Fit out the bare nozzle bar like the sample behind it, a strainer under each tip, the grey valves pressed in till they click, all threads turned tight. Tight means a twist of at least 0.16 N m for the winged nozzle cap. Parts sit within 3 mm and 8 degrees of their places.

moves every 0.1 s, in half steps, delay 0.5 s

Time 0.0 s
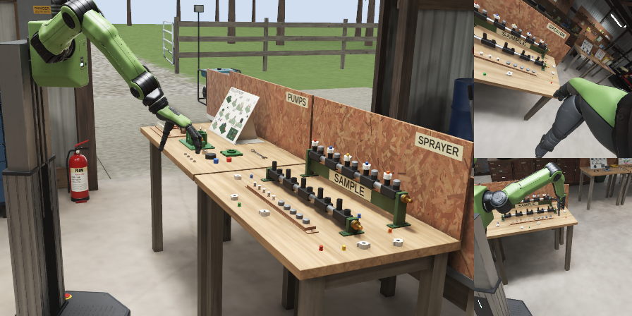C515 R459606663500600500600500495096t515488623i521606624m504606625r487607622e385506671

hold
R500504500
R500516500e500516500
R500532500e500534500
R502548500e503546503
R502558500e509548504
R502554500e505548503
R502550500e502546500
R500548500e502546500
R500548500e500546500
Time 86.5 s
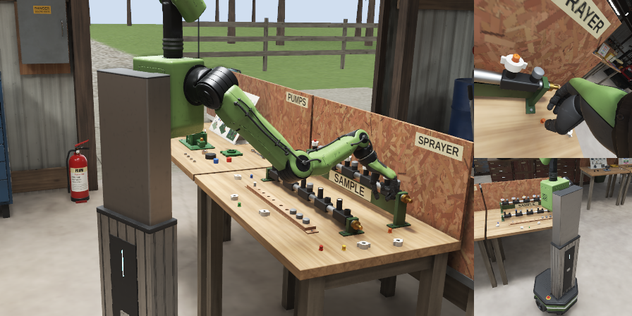C515 R633657692500600500597500477019t515530624i524564626m506564625r490540566e549616654

R500518500500496500500
R500506500
hold
hold
hold
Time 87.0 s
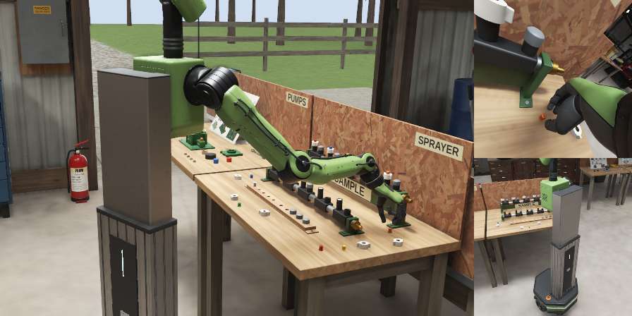C515 R636674688500600500598500481019t515530624i524564626m506564625r490540566e548617654

R505504505500496500500
R510512509500492500500
R508520508500492500500
R503524505500494500500
R500520502500496500500
R500514500
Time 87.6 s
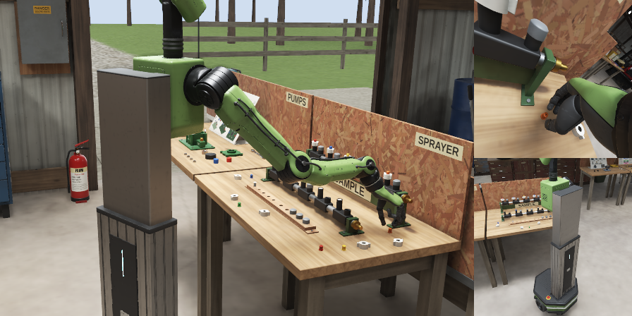C515 R637676688500600500599500483019t515530624i524564626m506564625r490540566e548617655

R500508500500498500500
hold
hold
Rt500505500i500495500m500496500
Rm500495500
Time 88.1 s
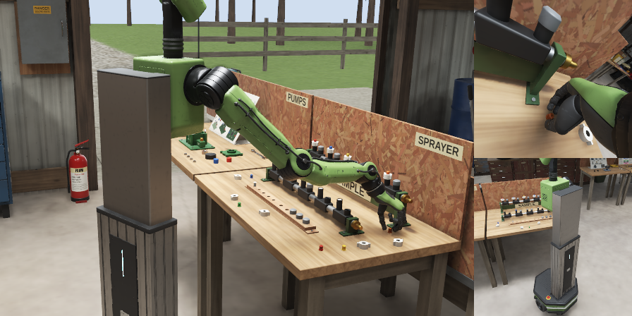C515 R638681689500600500599500488019t515530624i524564626m506564625r490540566e549616658

Rt500505500i500494500m500495500
Rt500505500i500494500m500495500
Rt500505500i500494500m500495500
Rt500500499i499494500m500499500
Rt500503499i499498499m500498499
Rt501507498i499498499m500496498r500500498
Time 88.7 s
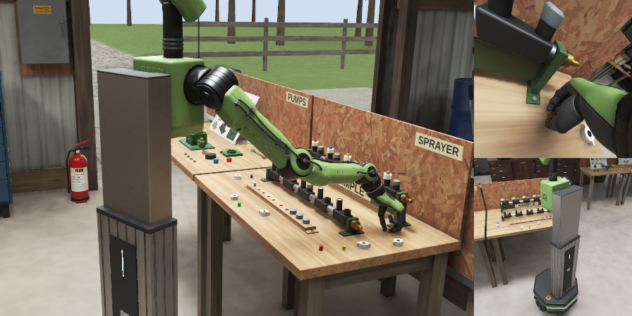C515 R638681689500600500599500488011t515534625i524560626m506560625r490540566e549616658

Rt501507498i500500499m500497498r500500497
hold
Ri500499499r500500497
Rt500504499i499498499r500501498
hold
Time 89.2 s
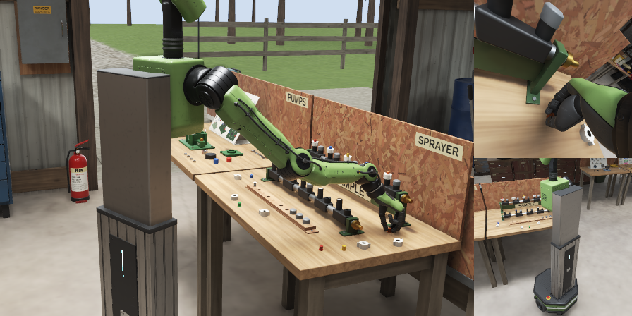C515 R638681689500600500599500488005t515535625i524554626m506557626r490540566e549616658

R500496500
R500482500500504500500
R500464500500508500500
R498440500500512500500
R491420502500514500500
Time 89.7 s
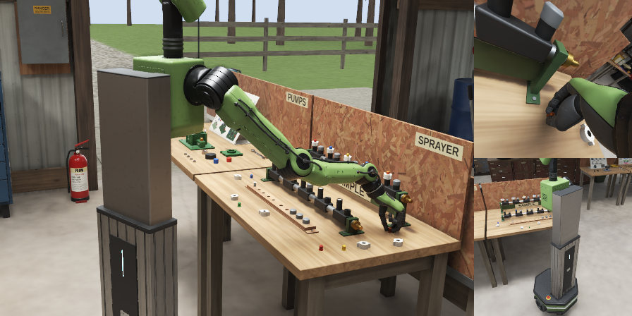C515 R638681689500600500599500488004t515537624i524555625m507558625r490541561e549616658

R478414507500512500500
R460422513500510500500t499505499m499496499r500500499
R436440519500504500500
R420458526500496502500t499506498m500495498r500500498
R408474531500488502500t500506498
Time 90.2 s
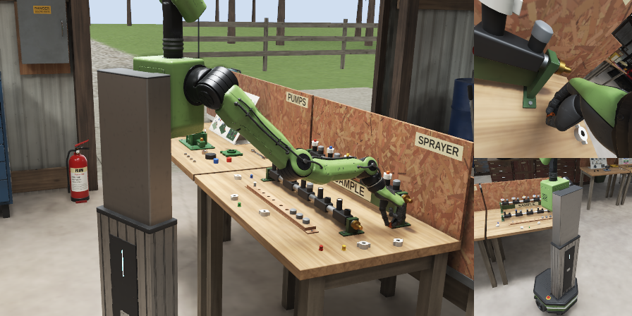C515 R638672689500600500598500482004t515537624i524555625m507558625r490541561e549616655

R406484533500482502500
R404492532500478502500
R406494533500476502500
R412498532500474502500
R425502527500476502500
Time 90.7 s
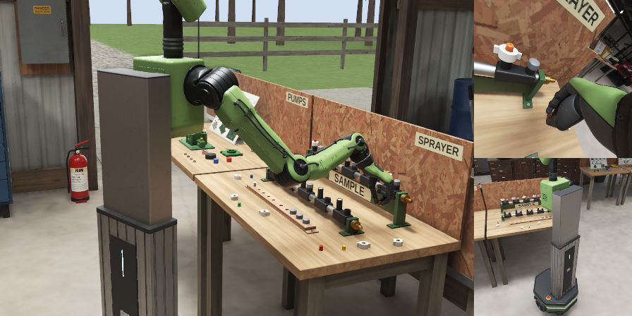C515 R623655693501600500598499479004t515537624i523554625m506558626r490541560e543622648

R448508520500480502500
R468512513500486500500t500505499i500499500
R484510508t500504499m499496498
Rr500500501
hold
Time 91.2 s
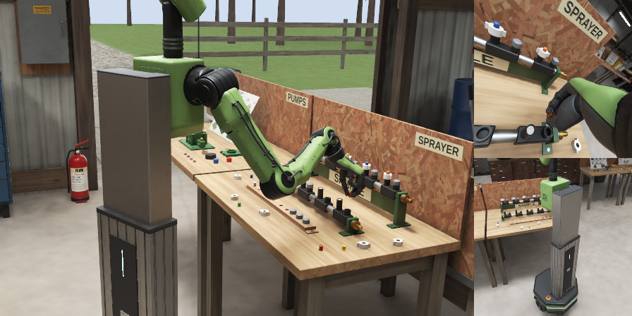C515 R600653701501600500600499499004t515537624i523554625m507558626r490541559e532629643

hold
R500500500500500500500
R500500500
hold
hold
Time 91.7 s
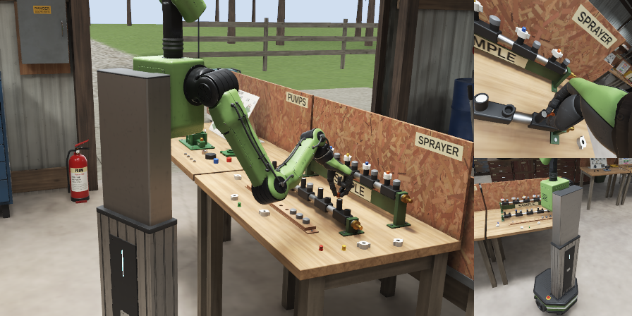C515 R594654703500600500600500508004t515537625i524554625m506557625r490541560e529631643

R508506510500496500500
R514512518500494500500
R511514515500494500500
R502510507
R498508500
R498506500
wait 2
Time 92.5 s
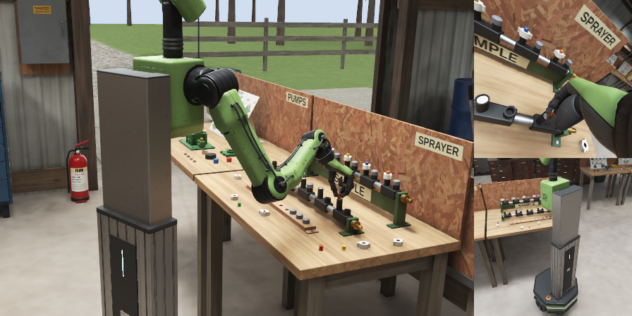C515 R595656705500600500599500510004t515537625i524554625m506557625r490541560e530631645

hold
R500500500t499503499m500498499
Rt500501500i500499500m500499500
Rt500499500i500501500m500501500
Rt500497500i500503500m500503500
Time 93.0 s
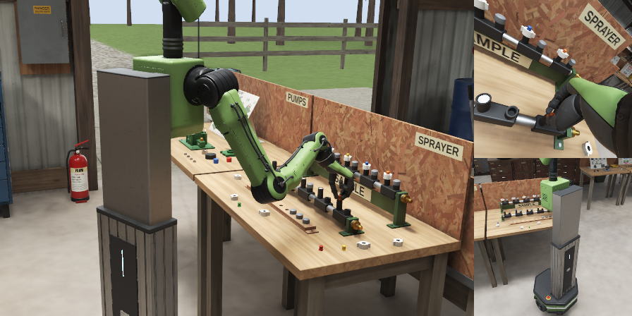C515 R595658705500600500599500511004t515537625i524554625m506557625r490541560e529631645

Rt500496500i500505500m500504500
Rt500495500i500507500m500505500r500500501
Rt500497500m500503500r500499503
Rr500499504
Rr500499504
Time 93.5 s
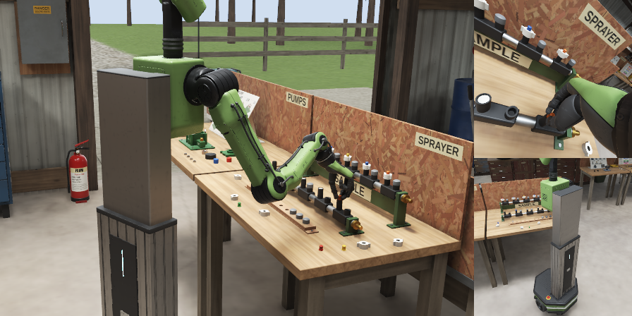C515 R595658705500600500599500511007t515535625i524555625m506559625r490541560e529631645

hold
Rr500500502
hold
hold
R500482500500502500500t500494500i500507500m500506500
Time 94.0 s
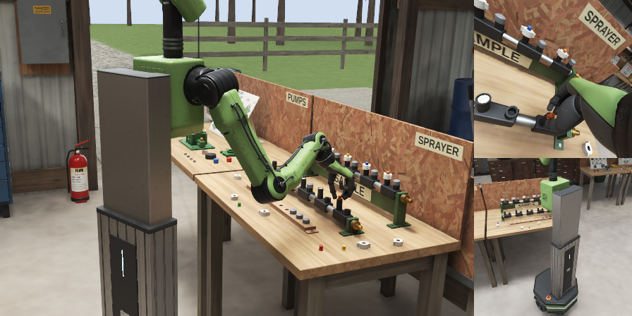C515 R595658705500600500599500511016t515531625i524562625m506563625r490540564e529631645

R496464499500504500500t500491500i500509500m500509500
R477462492
R452476484
R424498473500494500500
R405516467500486500500
R399536465500478502500
R409550470500474502500
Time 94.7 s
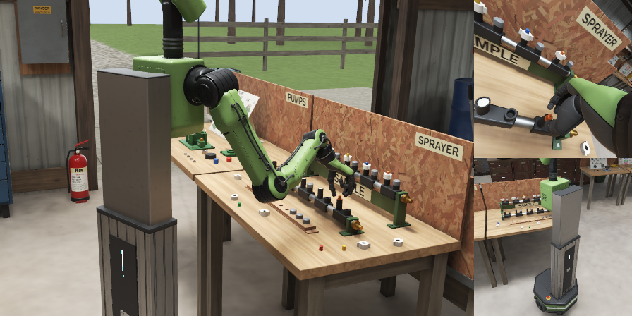C515 R595653705500600500600500509030t515524625i524569625m506570625r490540566e530631645

R429564479500474502500
R452572486500476502500
R473562493500482500500
R488544497500490500500
R496522501500496500500
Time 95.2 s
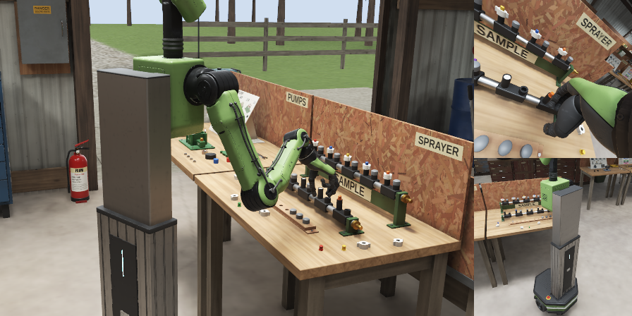C515 R574656697500600500598500521034t515522625i524571625m506572625r490540566e515634628

hold
R500502502
R500500500500500500500
R500500500
hold
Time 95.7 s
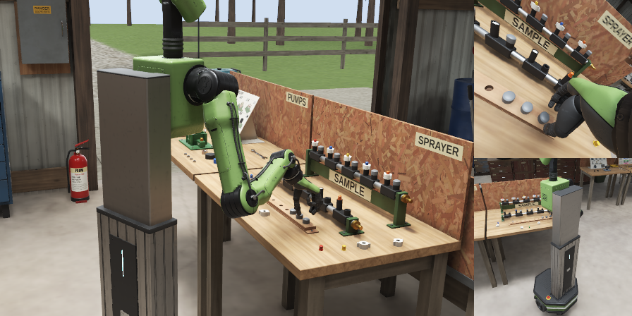C515 R565670694500600500593500536034t515522625i524571625m506572625r490540566e506634622

hold
R503506505
R504512509500498500500
R504520509500496500500
R501524504500494500500
R500520500
R500514500
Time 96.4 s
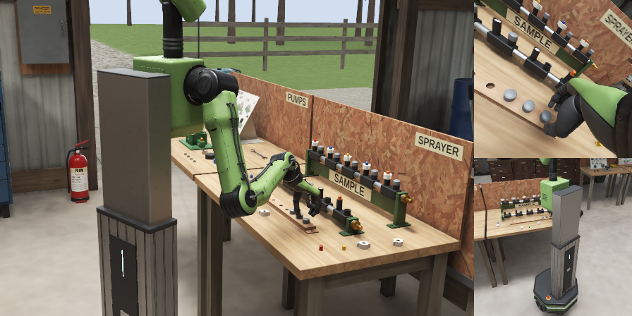C515 R565671695500600500593500537034t515522625i524571625m506572625r490540566e506635622

hold
hold
hold
Rt500507500i500495500m500495500
hold
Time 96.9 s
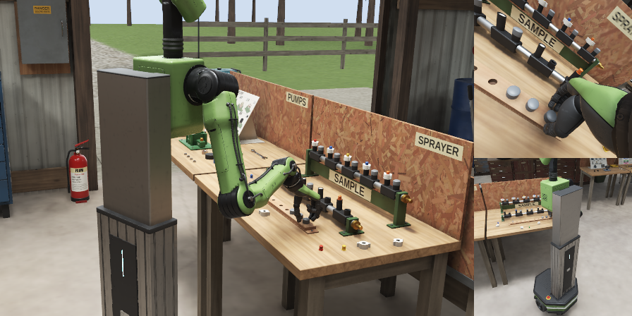C515 R565676696500600500592500539034t515522625i524571625m506572625r490540566e504635623

Rt500507500i500495500m500495500
Rt500506500i500495500m500495500
Rt500505500i500495500m500495500
Rt500500499i500494500m500499500
Rt501507498i499497499m500497498
Rt502518494i499493497m500492496r500500498
